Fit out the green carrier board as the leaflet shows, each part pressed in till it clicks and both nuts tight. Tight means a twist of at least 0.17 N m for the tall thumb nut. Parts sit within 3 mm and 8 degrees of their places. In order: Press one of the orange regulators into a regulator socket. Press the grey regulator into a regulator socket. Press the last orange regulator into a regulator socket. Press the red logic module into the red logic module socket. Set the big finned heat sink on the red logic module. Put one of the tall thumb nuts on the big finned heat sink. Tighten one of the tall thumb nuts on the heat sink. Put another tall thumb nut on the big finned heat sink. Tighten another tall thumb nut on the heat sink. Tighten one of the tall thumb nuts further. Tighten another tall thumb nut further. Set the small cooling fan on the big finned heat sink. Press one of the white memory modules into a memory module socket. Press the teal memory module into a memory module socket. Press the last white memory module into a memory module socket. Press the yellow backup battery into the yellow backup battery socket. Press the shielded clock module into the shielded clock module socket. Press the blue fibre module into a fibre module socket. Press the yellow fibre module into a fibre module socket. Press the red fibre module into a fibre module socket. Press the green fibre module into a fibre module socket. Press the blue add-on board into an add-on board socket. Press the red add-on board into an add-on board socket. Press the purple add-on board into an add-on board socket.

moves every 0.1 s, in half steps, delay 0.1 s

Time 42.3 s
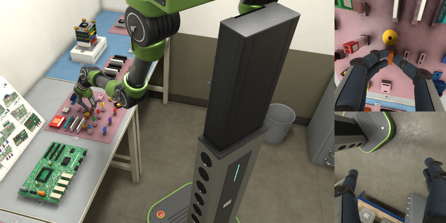C544 R583798582500595469489531594126t500425646i512574647m488574647e582689555 L406776542512599499403512523005t500512646i512490647m488490647e471692476

L500494498t500471482i500523487m500522488
L502474498t500473484i500523488
L502454496
L499440488500498498500
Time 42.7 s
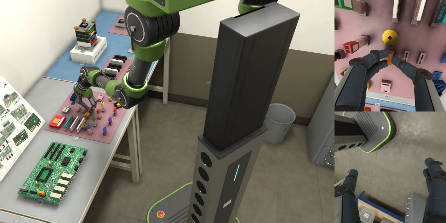C544 R583798582500595468489531594126t500425646i512574647m488574647e582689556 L406775542512599499403512523002t500510644i512490646m488490646e471692476

L496434474500492498500
L484436437500478498500
L474442396500464498500
L465454361500452498500
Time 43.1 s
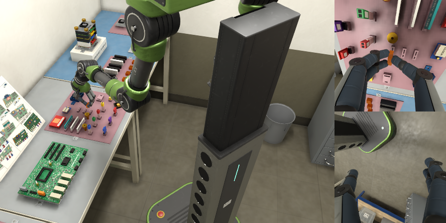C544 R583798582500595468489531594126t500425646i512574647m488574647e582689555 L405764538512599499402512518002t500510644i512490646m488490646e474693472

L462462343500444498500
L459472333500440498500
L459480331498440498500
L459486331498440500500
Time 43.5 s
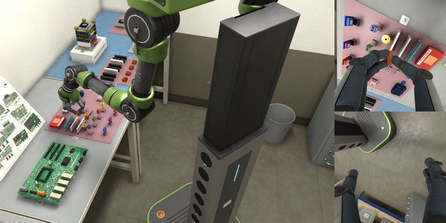C544 R583798582500595469489531594126t500425646i512574647m488574647e582689556 L398756512513599504402514487002t500510644i512490646m488490646e478696462

L459488331498440500500
L458492329498438498500
L456494329498438498500
L456498329498438498500
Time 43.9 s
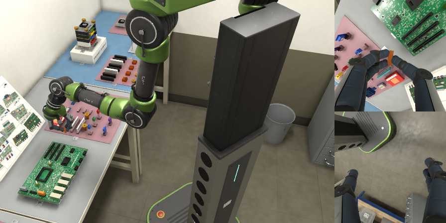C544 R583798582500595469489531594126t500425646i512574647m488574647e582689556 L390754483512599509413514452002t500510644i512490646m488490646e480697456

L456502329498440500500
L458508329498440500500
L459512331498440500500
L459520333500440498500
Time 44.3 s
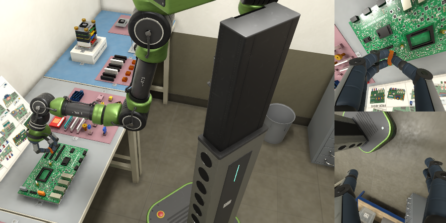C544 R583798582500595469489531594126t500425646i512574647m488574647e582689556 L382754453509599513437515424002t500510644i512490646m488490646e475696453

L459526341498444498500
L465534363498452498500
L474540392498462500500
L486544433498476500500t500474485i500523487m500523488
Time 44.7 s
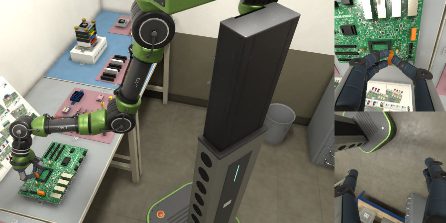C544 R583798582500595469489531594126t500425646i512574647m488574647e582689556 L375759426505599515466516407002t500510644i512490646m488490646e463693447

L493540467498488500500
L499526488
hold
hold
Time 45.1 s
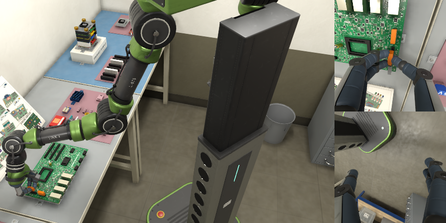C544 R583798582500595469489531594126t500425646i512574647m488574647e582689556 L373766417504599515477516404002t500510644i512491646m488490646e457690443

hold
L502500500498498502500
L502502500498496504500
hold
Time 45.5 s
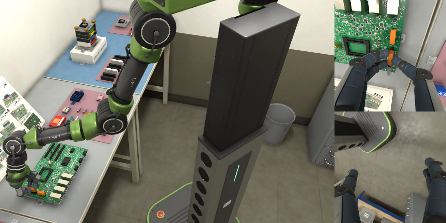C544 R583798582500595469489531594126t500425646i512574647m488574647e582689556 L373766417503599514477515404002t500510644i512491646m488490646e457690443

L502502500
L502506500
L502508500
L502510500
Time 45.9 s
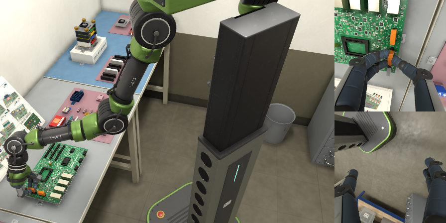C544 R583798582500595469489531594126t500425646i512574647m488574647e582689556 L373767417502599514478514403002t500510644i512491646m488490646e458691444

L502510498
L502510498
hold
hold
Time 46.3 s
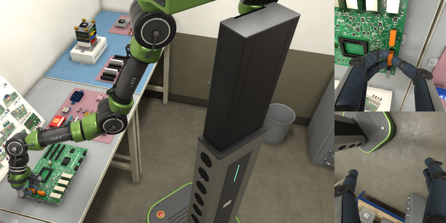C544 R583798582500595469489531594126t500425646i512574647m488574647e582689556 L373769417502599514478514403002t500510644i512490646m488490646e457690444

hold
L502510500
L502518500
L502524500t500475486i500524487m500523487
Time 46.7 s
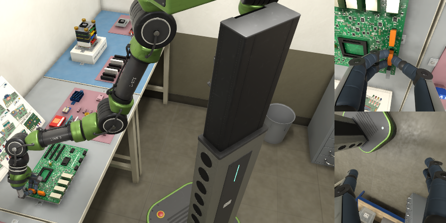C544 R583798582500595469489531594126t500425646i512574647m488574647e582689556 L373769417502599514478514403002t500510644i512490646m488490646e457690444

L502526500
Lt500474484i500523489m500522489
hold
hold
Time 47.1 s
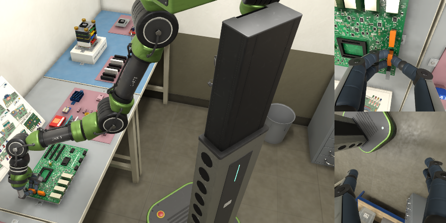C544 R584798582500595468489531594126t500425646i512574647m488574647e582689556 L373770417501599514478514403002t500509643i512490646m488490645e457690443

L502514500t500487493i500512495m500512495
L502504500t500501500i500501500m500501500
L502500500t500502500i500499500m500499500
L502492500t500502500i500498500m500498500
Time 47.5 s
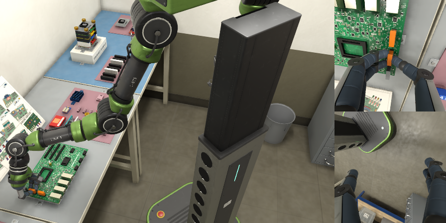C544 R583798582500595468489531594126t500425646i512574647m488574647e582689556 L373770417502599514478514403005t500511643i512489646m488488646e457690443

L502474500t500503500i500497500m500497500
L502456502t500508501i500491500m500492500
L501446514500506502500t500519502i500483501m500484501
L501448534498514502500t500525502i500477501m500477501
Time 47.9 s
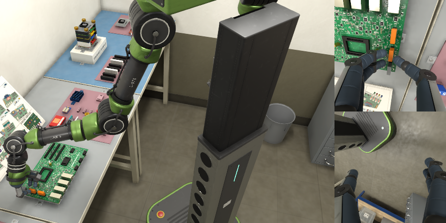C544 R583798582500595469489531594126t500425646i512574647m488574647e582689556 L372765417502599514478514403017t500517644i512483646m488483646e458691444

L499458572498532500500i500482500
L496470613498550502500
L495484643498564502500m500495500
L495494661498570502500i500498500
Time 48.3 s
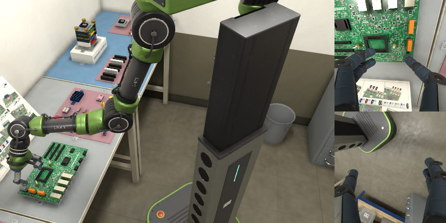C544 R583798582500595469489531594126t500425646i512574647m488574647e582689556 L372758432504599512458513410059t500539645i512463647m488463647e462693448

L493502667498574504500t500501500
L493506667498574504500
L493512667498574504500
L493518667498574502500
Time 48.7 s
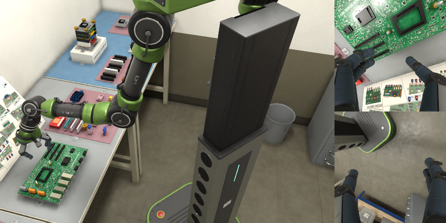C544 R583798582500595469489531594126t500425646i512574647m488574647e582689556 L371759461506600508423510437061t500540645i512462647m488461647e466694454

L493522667500574504500
L493524667500574504500
L493528665500572504500
L493534661498570504500
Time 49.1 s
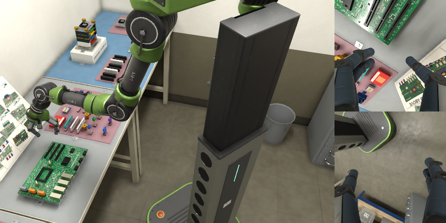C544 R583798582500595469489531594126t500425646i512574647m488574647e582689556 L370763491507600503403508478061t500540645i512462647m488461647e464693462

L493540649500564502500
L496544629500556502500
L496542591500540502500
L499542554502526502500
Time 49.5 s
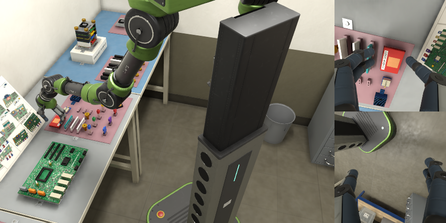C544 R583798582500595468489531594126t500425646i512574647m488574647e582689555 L369770516506600499401507515061t500540645i512462647m488461647e456687472

L500540522502512502500
L501536506
L500524498
L500510498
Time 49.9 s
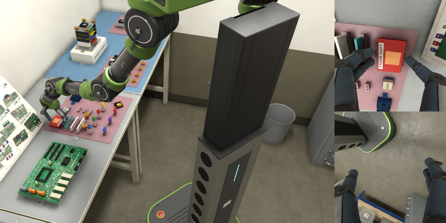C544 R583798582500595469489531594126t500425646i512574647m488574647e582689555 L369777521506600498403506523061t500540645i512462647m488461647e450683477

hold
hold
hold
Lt500495500i500505500m500505500
L504500498
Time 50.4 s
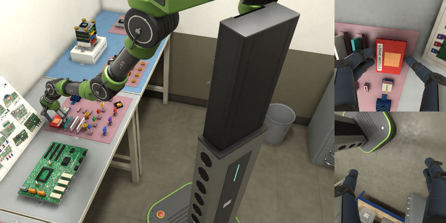C544 R583798582500595469489531594126t500425646i512574647m488574647e582689555 L369778521505600499403505523061t500540645i512462647m488462647e449683478

Lt500495500i500505500m500505500
Lt500495500i500505500m500505500
Lt500499500i500505500m500505500
Lt500493499i500505499m500505499
Lt500479494i500516496m500516496
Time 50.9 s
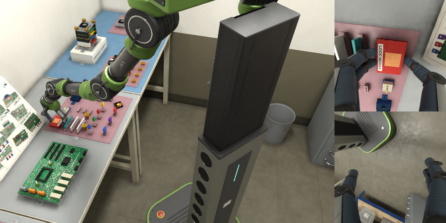C544 R583798582500595469489531594126t500425646i512574647m488574647e582689555 L369778521505600499403506523051t500535646i512467647m488467647e450683477

Lt500466487i500525492m500526492
L502498498t500464485i500528491m500529491
L502496498t500464485i500530490m500530490
L504482496500494500500t500465486m500531490
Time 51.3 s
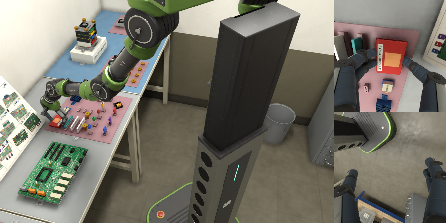C544 R583798582500595469489531594126t500425646i512574647m488574647e582689555 L369778521505600499403505523045t500531644i512468646m488468646e450683477

L503470490500484502500
L504462480500460502500
L505464467502434502500
L506468457504408504500
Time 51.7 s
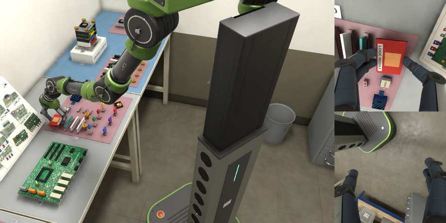C544 R583798582500595469489531594126t500425646i512574647m488574647e582689555 L369774519505600500400505509045t500531644i512468646m488468646e453685476

L507472449505390506500
L507474443505380506500
L507476443507378505500
L507478441509376505500
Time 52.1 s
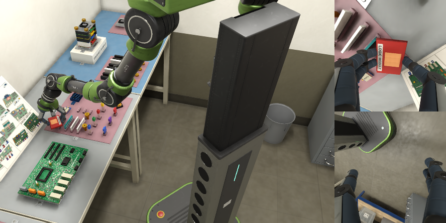C544 R583798582500595469489531594126t500425646i512574647m488574647e582689555 L370769511500600506416503446045t500531644i512468646m488468646e456687474

L509482441509376505500
L509482441511376505500
L509484443512378503500
L509484443514378503500
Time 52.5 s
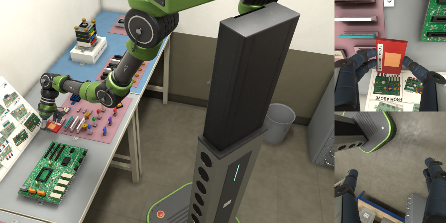C544 R583798582500595469489531594126t500425646i512574647m488574647e582689555 L371766501491599509476507403045t500531644i512468646m488468646e454687473

L507486443514378503500
L507486443516378501500
L507488443516378501500
L509488443518378498500
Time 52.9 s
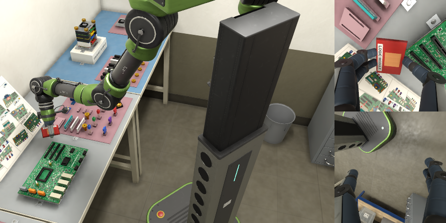C544 R583798582500595469489531594126t500425646i512574647m488574647e582689555 L372764491482598509548516414045t500531644i512468646m488468646e452686469

L509490443518378498500
L509488443518378498500
L509488443518378496500
L509490443518378494500
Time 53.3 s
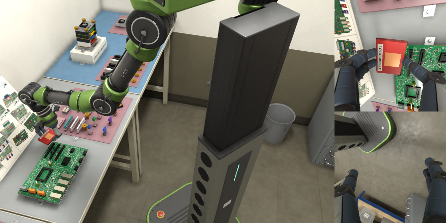C544 R583798582500595469489531594126t500425646i512574647m488574647e582689555 L373762481478597505593523471045t500531644i512468646m488468646e451687463

L509492443520378494500
L507492443518378494500
L509492443517378492500
L507492443515378493500
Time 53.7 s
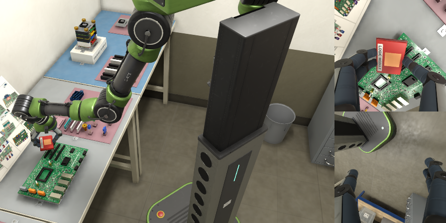C544 R583798582500595469489531594126t500425646i512574647m488574647e582689556 L374761471480598499588518545045t500531644i512468646m488468646e454689456

L509494443515378493500
L507494443513378493500
L509494445513378491500
L509496445511378491500
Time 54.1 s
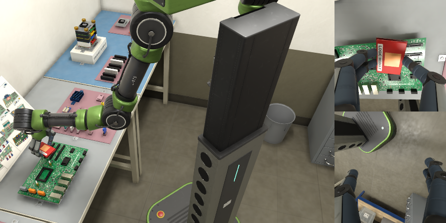C544 R583798582500595469489531594126t500425646i512574647m488574647e582689556 L375760461487599495534509594045t500531644i512468646m488468646e461692450

L507498445509378491500
L507500443507378491500
L507500443507378491500
L507502445505380493500
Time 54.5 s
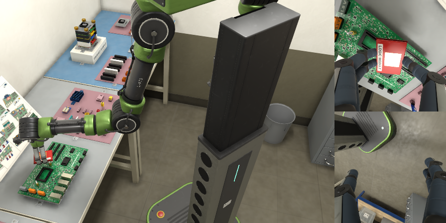C544 R583798582500595469489531594126t500425646i512574647m488574647e582689556 L376760451497600495461504592045t500531644i512468646m488468646e469695448

L507504447503384494500
L508508453502396496500
L507512461502412498500
L503520472500436498500
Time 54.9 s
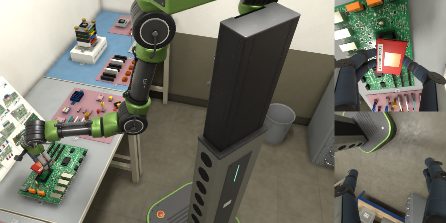C544 R583798582500595469489531594126t500425646i512574647m488574647e582689556 L377761442504600498412505547045t500531644i512468646m488468646e475696448

L502526482500458498500
L501522490
L504512496498492500500
Lt500466487i500531490
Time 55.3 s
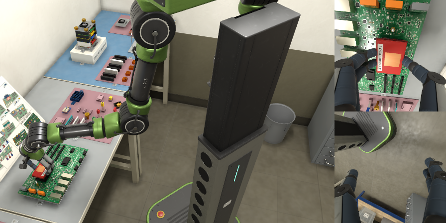C544 R583798582500595469489531594126t500425646i512574647m488574647e582689556 L377765439506600499403506524045t500531644i512468646m488468646e476696448

hold
hold
hold
hold
L500510500
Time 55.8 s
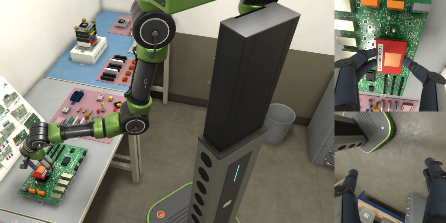C544 R583798582500595469489531594126t500425646i512574647m488574647e582689556 L378765439505600498403506523045t500531644i512469646m488468646e476696449

L500522500
L500520500
L502510498
L502502498502500502500
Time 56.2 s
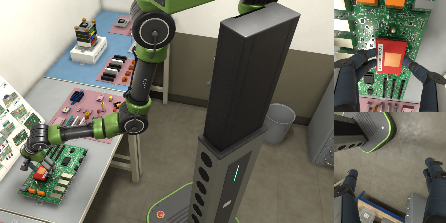C544 R583798582500595469489531594126t500425646i512574647m488574647e582689556 L377768439505600498403506523045t500531644i512469646m488468646e476696449

hold
hold
hold
L502500500
L500504500500500502500
